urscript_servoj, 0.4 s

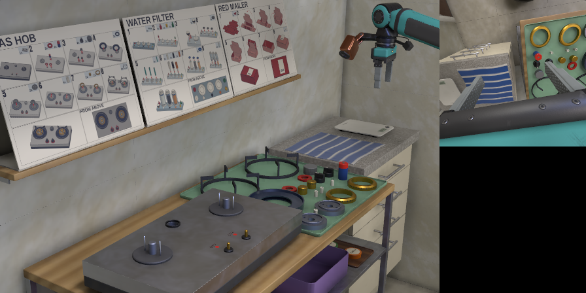R joints 27 -2 82 0 99 -27, 561 -254 344, 0 0 -100, 0 100 0, 110. Camera -75 1906 831, 49 -81 -31, -86 -51 0
servoj([0.4712, -0.0337, 1.4392, 0.0007, 1.7347, -0.4710])
rq_move(0)

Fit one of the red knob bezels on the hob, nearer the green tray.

servoj([0.4546, -0.0321, 1.4573, 0.0007, 1.7170, -0.4453])
rq_move(102)
